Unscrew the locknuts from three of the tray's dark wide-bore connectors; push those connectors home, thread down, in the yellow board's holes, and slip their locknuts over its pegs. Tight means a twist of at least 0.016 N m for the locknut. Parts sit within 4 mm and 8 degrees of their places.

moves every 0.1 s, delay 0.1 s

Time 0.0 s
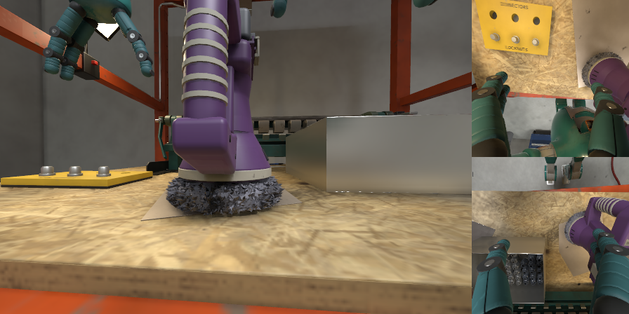C501 R529458291500600500400500501126t500425646i512574647m488574647e595436286 L444464317501600500600499499126t500575645i512426647m488426647e389440279

hold
R500497500 L500497500
R500490499e500489497 L500490499e501492499
R500482498501500500500e501480494 L500481498501500500500e500483497
R500476497e500475493 L500475498e501476495
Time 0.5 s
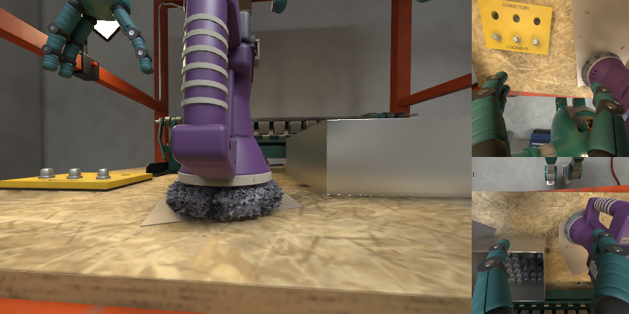C501 R529457290500600501400500501126t500425646i512574647m488574647e595436285 L444463316501600501600499499126t500575645i512426647m488426647e389442279

R500472498501500500500e498475493 L500471498501500500500e503474495
R500473499e498477494 L500472499e504475495
R500478499501500500500e499479494 L500478499e503478495
R500479499e499478492 L500478499501500500500e502478494
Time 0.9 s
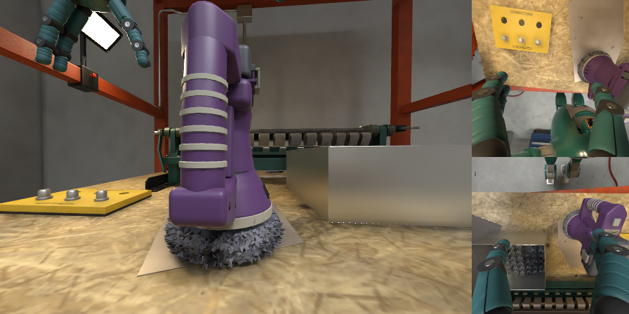C501 R529456288500600502400500501126t500425646i512574647m488574647e595436281 L444462314501600502600499499126t500575645i512426647m488426647e390441275

R500480499e500479491 L500480499e503479494
R500482500e500481491 L500482499e503481494
R500483500e499482491 L500484500e505483494
R500485501e499483490 L500485501e505483494
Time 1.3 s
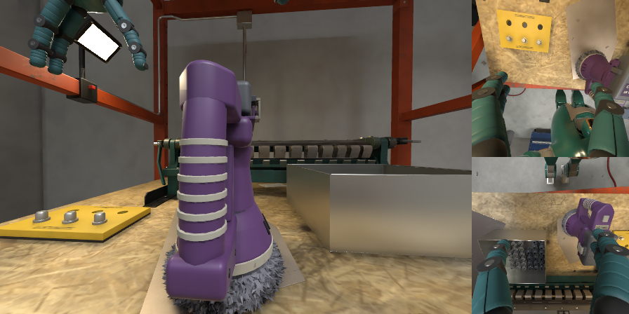C501 R529458286500600502400500501126t500425646i512574647m488574647e594438276 L444464312501600503600499499126t500575645i512426647m488426647e392443271

R500489503499500500500e499487490 L500490502499500500500e506487495
R500496504498500500500e500490489 L500498504498500500500e507490494
R500502505 L500504505498500500500
R500505503499500500500
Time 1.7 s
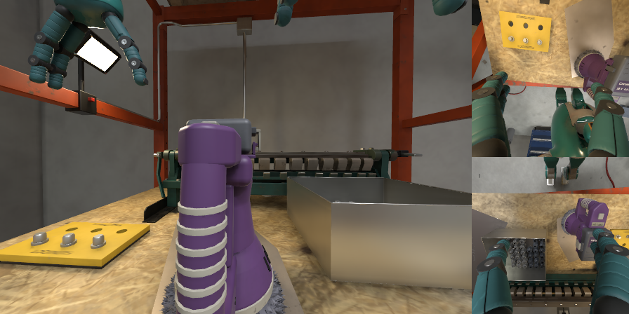C501 R529465286500600501400500501126t500425646i512574647m488574647e594443271 L444471312501600501600499499126t500575645i512426647m488426647e394448268

hold
hold
hold
B499499502
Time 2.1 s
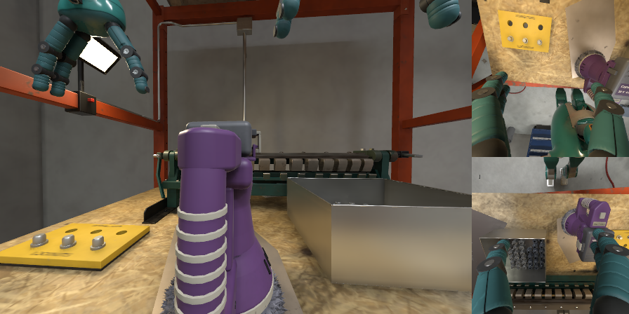C501 R529466287500600500400500501126t500425646i512574647m488574647e594443271 L444472313501600500600499499126t500575645i512426647m488426647e395448268

B497494508
B494486517
B490479526
B487473534
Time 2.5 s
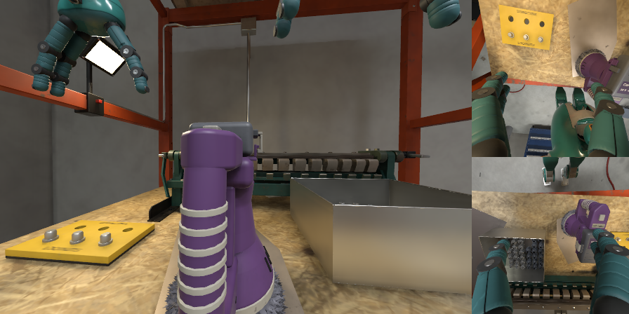C501 R529466287501600500400501501126t500425646i512574647m488574647e594443270 L444472313502600500600498499126t500575645i512426647m488426647e395448269

B486469539
B486469540
B487470539
B488473535
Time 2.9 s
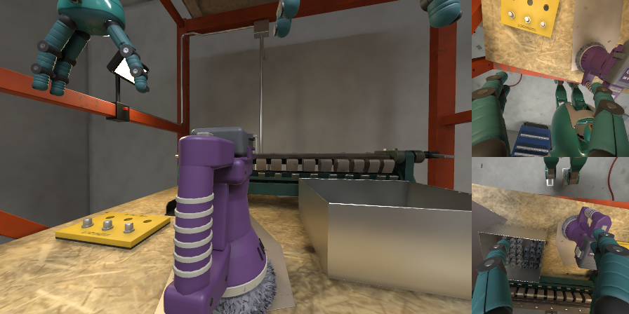C501 R529466287500600500400500501126t500425646i512574647m488574647e593443270 L444472313501600500600499499126t500575645i512426647m488426647e394448271

B490478528
B493486518
B497494508
hold
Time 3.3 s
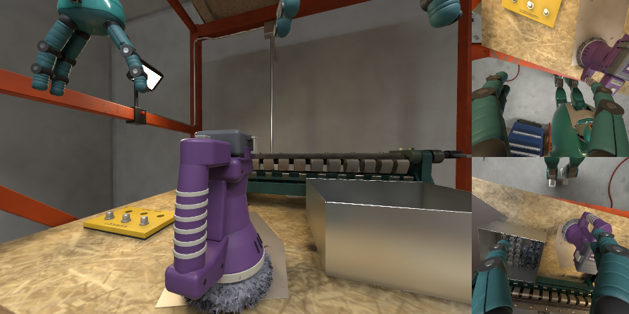C501 R529466287500600500400500501126t500425646i512574647m488574647e593443271 L444472313501600501600499499126t500575645i512426647m488426647e394448269

R498500502
hold
hold
hold
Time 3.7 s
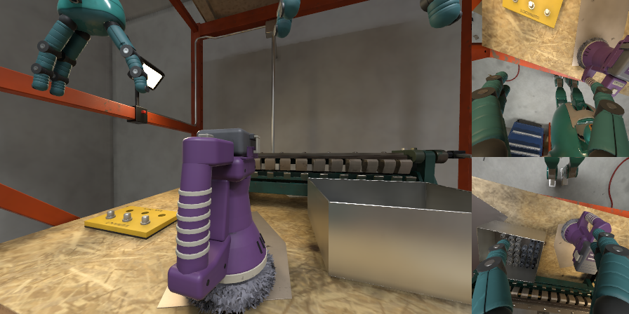C501 R529466287501600500400501501126t500425646i512574647m488574647e594443271 L444472313501600500600499499126t500575645i512426647m488426647e395448268

hold
hold
R504504505500498500500t500506500i500494500m500494500e505499497 Lt500493500i500507500m500507500
R509509510500495500500t500512500i500488500m500488500e510498493 Lt500488500i500512500m500512500
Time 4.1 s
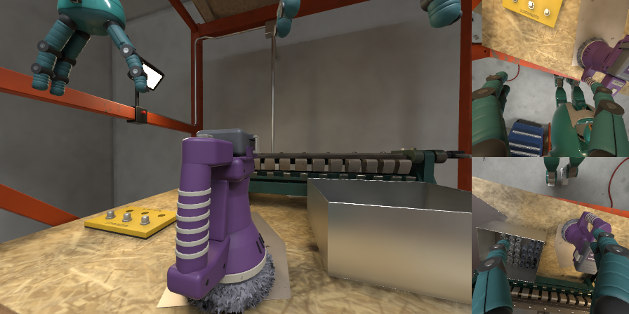C501 R530466288500600500400500500126t500425646i512574647m488574647e594443270 L444472313501600500600499499126t500575645i512426647m488426647e395448268

R516515517500491500500e515498489 Lt500488500i500512500m500512500
R522521524500487500500t500510499i500490499m500490499e518497486 Lt500490500i500511500m500511500
R529529531500484500500t500507500i500489500m500489500e520502487 Lt500493500i500511500m500511500
R533533536500482500500t500506500i500489500m500489500e519512493 Lt500495500i500511500m500511500
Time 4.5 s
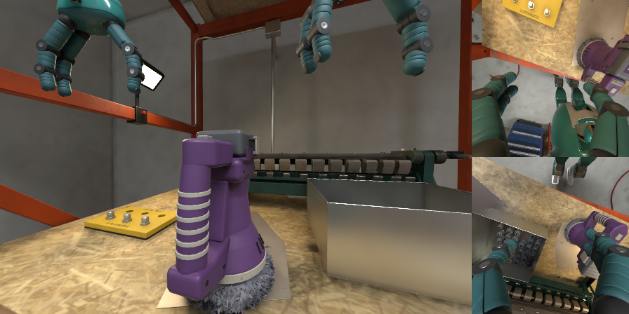C501 R536473295500600500401500488107t500437646i512561647m488561647e600442266 L444472313501600501600499499106t500562646i512439647m488439647e395448268

R534532537501481500500t500505500i500488500m500488500 Lt500495500i500511500m500511500
R534533537501480500500t500506500i500489500m500489500 Lt500494500i500511500m500511500
R533532536501481500500t500507500i500488500m500488500 Lt500493500i500511500m500511500
R534534537500481500500t500508500i500488500m500488500 Lt500492500i500511500m500511500
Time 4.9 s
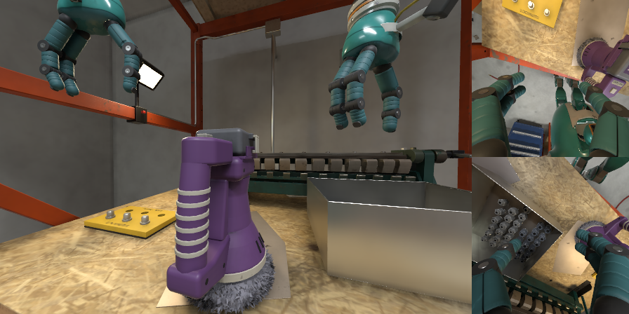C501 R553489313500600500410500457084t500445646i512546647m488546647e607449265 L444472313501600500600499499084t500555646i512454647m488454647e395448268

R533533537501481500500t500509500i500488500m500488500 Lt500491500i500512500m500512500
R532532536501481500500t500509500i500488500m500488500 Lt500491500i500512500m500512500
R528528531501483499500t500509500i500489500m500489500 Lt500491500i500512500m500512500
R523524526501486499500t500509500i500495500m500495500e496510506 Lt500492500i500505500m500505500
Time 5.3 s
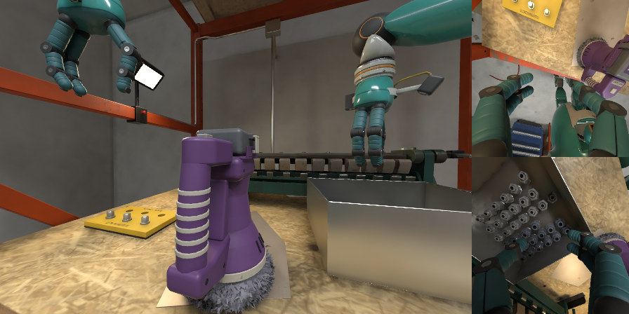C501 R567503329500600499425499433060t500455646i512533647m488533647e608459267 L444472313501600500600499499061t500545646i512467647m488467647e395448268

R516516519501490500500t500511500i500496500m500496500 Lt500489500i500506500m500506500
R511511513501493500500t500512500 Lt500488500
R507507507t500501499i500497499m500497499 Lt500491500i500501500m500501500
R503503503500498500500t500504499i500495499m500495499 Lt500497499i500505499m500505499
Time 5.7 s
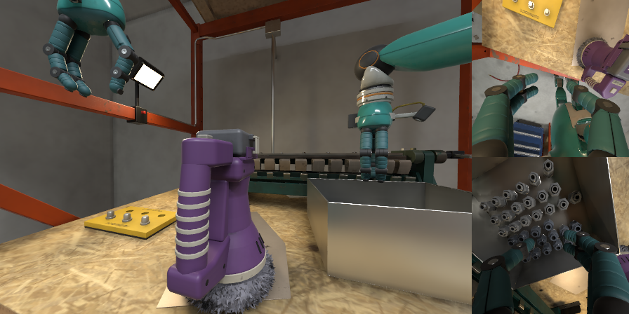C501 R574510337500600500435500424043t500468646i512528647m488528647e607463270 L444472313501600500600499499042t500532646i512473647m488473647e395448268

R501500501500499500500i500499500m500499500 Lt500496500i500501500m500501500
Rt500506500i500498500m500498500 Lt500496499i500503499m500503499
R499500500t500508499i500497499m500497499 Lt500493498i500504499m500504499
Rt500500501i500501500m500501500 Lt500498500i500499500m500499500
